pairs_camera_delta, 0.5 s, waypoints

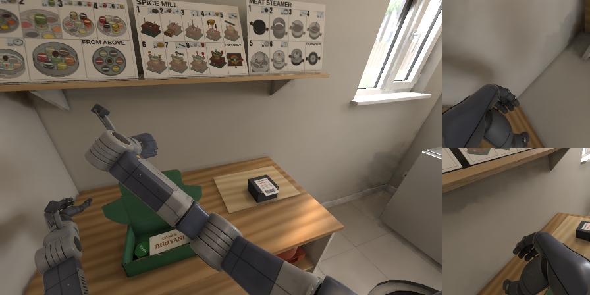R -296 1 586, -63 23 74, 65 -36 67, 50, tips 15 14 125, 21 79 126, 4 79 125, -12 80 122, -27 82 109. L -501 190 601, -2 -23 97, 100 -1 2, 50, tips 15 -14 124, 21 -79 125, 4 -79 126, -12 -80 122, -27 -82 109. Base. Camera 673, 0 -88 -48

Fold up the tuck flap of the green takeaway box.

R: position x=+4 y=-1 z=+1 rotation rx=+0.0 ry=+0.0 rz=+0.1 grip=-1 thumb thumb_x=+0 thumb_y=+0 thumb_z=-1 index index_x=+0 index_y=+0 index_z=+0 middle middle_x=+0 middle_y=+0 middle_z=+0 ring ring_x=+0 ring_y=+0 ring_z=+0 little little_x=-1 little_y=+0 little_z=+0 | L: position x=+3 y=-1 z=+0 rotation rx=+0.0 ry=-0.1 rz=+0.1 grip=-1 thumb thumb_x=+0 thumb_y=+1 thumb_z=+1 index index_x=+0 index_y=+0 index_z=+0 middle middle_x=+0 middle_y=+0 middle_z=+0 ring ring_x=+0 ring_y=+1 ring_z=+0 little little_x=+0 little_y=+0 little_z=+0 | base forward=-1 left=+17 turn_left=-1.5
